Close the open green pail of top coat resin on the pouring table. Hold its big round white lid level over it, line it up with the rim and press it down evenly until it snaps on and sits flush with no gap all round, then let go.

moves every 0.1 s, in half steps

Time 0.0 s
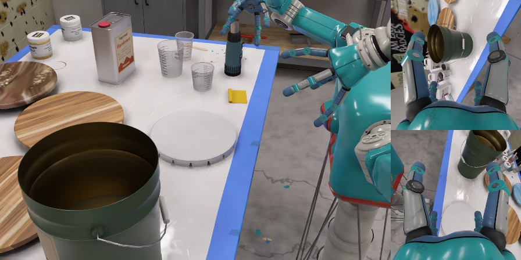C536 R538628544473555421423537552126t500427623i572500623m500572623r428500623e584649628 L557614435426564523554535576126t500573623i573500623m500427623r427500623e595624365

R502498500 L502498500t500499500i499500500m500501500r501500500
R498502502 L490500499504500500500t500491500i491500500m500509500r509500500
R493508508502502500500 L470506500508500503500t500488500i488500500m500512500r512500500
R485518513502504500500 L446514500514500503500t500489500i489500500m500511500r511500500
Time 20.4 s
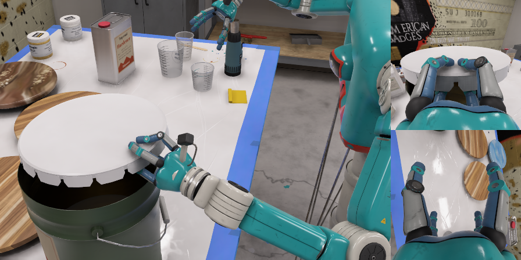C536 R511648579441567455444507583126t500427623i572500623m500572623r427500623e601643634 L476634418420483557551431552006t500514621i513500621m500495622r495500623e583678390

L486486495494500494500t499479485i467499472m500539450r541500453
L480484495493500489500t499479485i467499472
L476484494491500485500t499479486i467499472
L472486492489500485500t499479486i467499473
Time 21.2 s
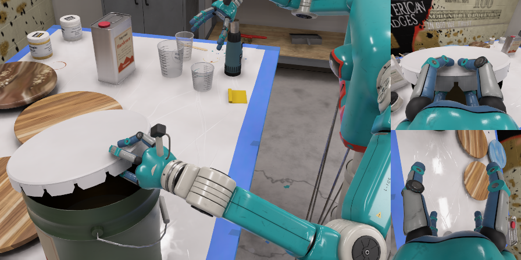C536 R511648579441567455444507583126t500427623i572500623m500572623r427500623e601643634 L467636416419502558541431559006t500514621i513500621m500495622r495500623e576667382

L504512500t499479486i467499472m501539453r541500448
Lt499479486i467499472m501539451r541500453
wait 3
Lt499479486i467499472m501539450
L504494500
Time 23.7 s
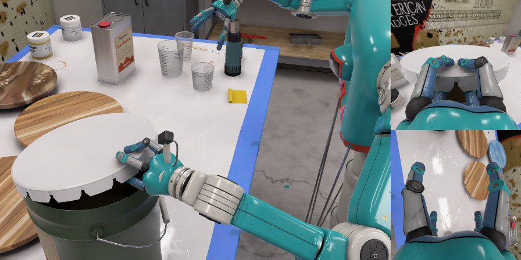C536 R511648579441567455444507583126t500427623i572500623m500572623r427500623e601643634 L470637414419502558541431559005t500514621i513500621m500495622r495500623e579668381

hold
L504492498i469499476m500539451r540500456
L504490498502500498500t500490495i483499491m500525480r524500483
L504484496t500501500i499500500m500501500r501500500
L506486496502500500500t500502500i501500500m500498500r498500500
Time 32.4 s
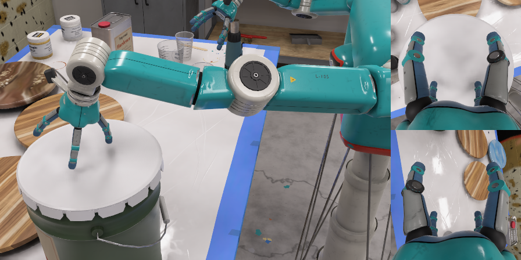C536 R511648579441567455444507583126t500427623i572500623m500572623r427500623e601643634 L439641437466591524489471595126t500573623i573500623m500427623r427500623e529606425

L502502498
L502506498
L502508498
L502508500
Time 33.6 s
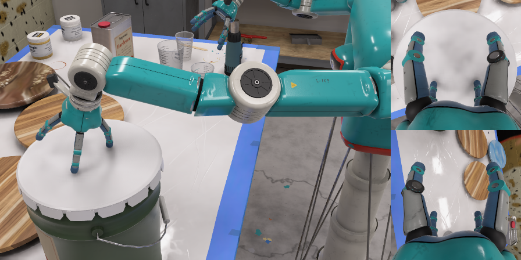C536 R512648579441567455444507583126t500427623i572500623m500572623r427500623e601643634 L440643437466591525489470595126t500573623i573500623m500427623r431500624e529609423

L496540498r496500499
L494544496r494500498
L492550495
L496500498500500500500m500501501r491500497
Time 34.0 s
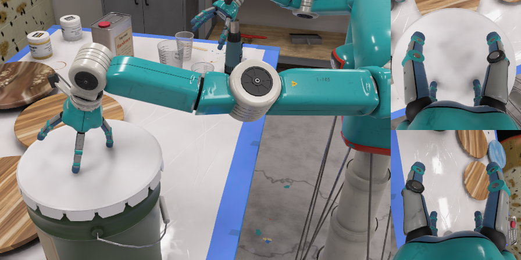C536 R512648579441567455444507583126t500427623i572500623m500572623r427500623e601643634 L441644437467591525490470595126t500573623i573500623m500427623r433500625e529609423

Lr490500496
Lr495500498
Lr501500500
Lm500501500r503500501
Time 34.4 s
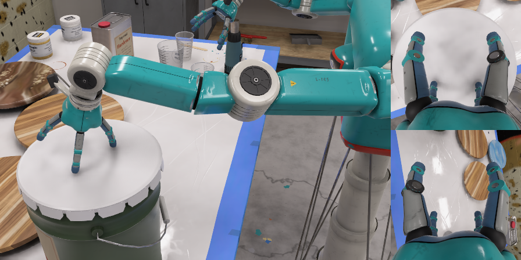C536 R512648579441567455444507583126t500427623i572500623m500572623r427500623e601643634 L440644437468591524489471595126t500573623i573500623m500427623r425500622e529608424

L498500498
hold
L500490500
L500474500
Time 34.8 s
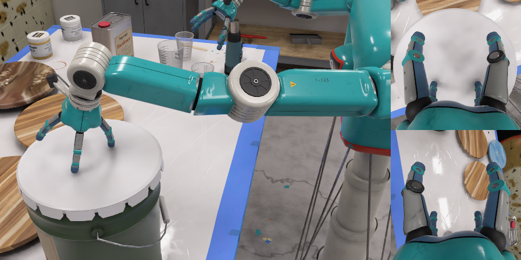C536 R511648579441567455444507583126t500427623i572500623m500572623r427500623e601643634 L440643437467591524489471595126t500573623i573500623m500427623r427500623e529609423

L504452500
L510436501
L516434499
L524444500
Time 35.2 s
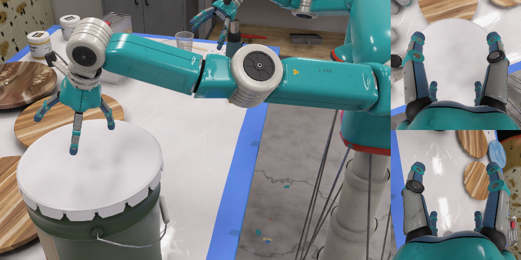C536 R511648579441567455444507583126t500427623i572500623m500572623r427500623e601643634 L441632437467591525490471595126t500573623i573500623m500427623r427500623e529602425

L528456498
L528464498
L524470500
L514482501
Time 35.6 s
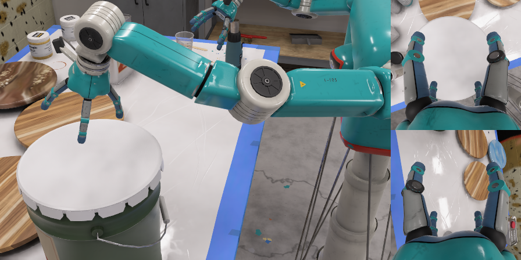C536 R511648579441567455444507583126t500427623i572500623m500572623r427500623e601643634 L447624437467591524490471595126t500573623i573500623m500427623r427500623e531604415

hold
L502498500
hold
hold
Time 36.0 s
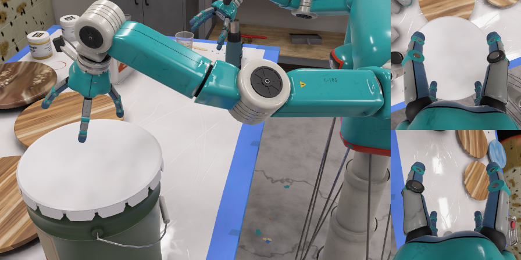C536 R511648579441567455444507583126t500427623i572500623m500572623r427500623e601643634 L447624437467591525490471595126t500573623i573500623m500427623r427500623e531604415

hold
hold
hold
hold
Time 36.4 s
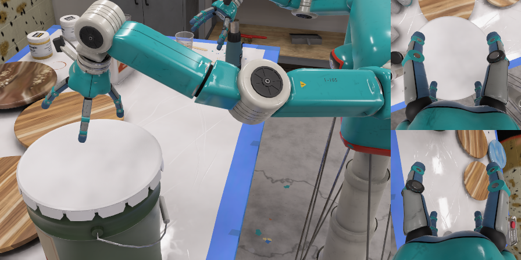C536 R511648579441567455444507583126t500427623i572500623m500572623r427500623e601643634 L447624437467591525490471595126t500573623i573500623m500427623r427500623e531604415

hold
hold
hold
hold
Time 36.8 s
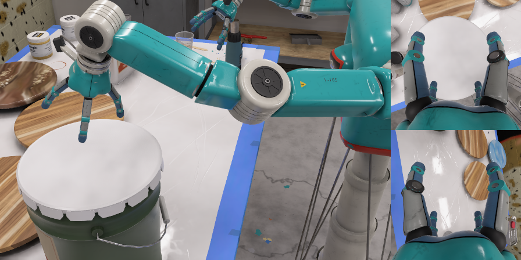C536 R511648579441567455444507583126t500427623i572500623m500572623r427500623e601643634 L447624437467591525490471595126t500573623i573500623m500427623r427500623e531604415

hold
hold
hold
hold
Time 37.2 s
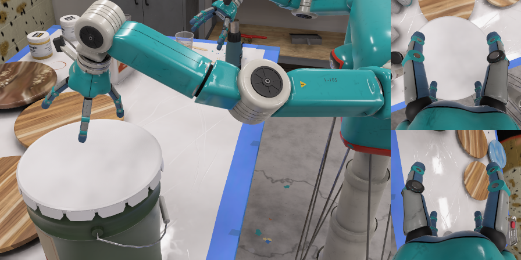C536 R511648579441567455444507583126t500427623i572500623m500572623r427500623e601643634 L447624437467591525490471595126t500573623i573500623m500427623r427500623e531604415

hold
hold
hold
hold
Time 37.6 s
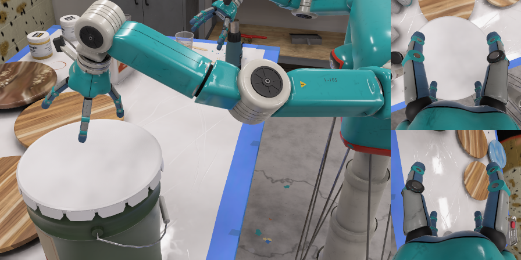C536 R511648579441567455444507583126t500427623i572500623m500572623r427500623e601643634 L447624437467591525490471595126t500573623i573500623m500427623r427500623e531604415

done
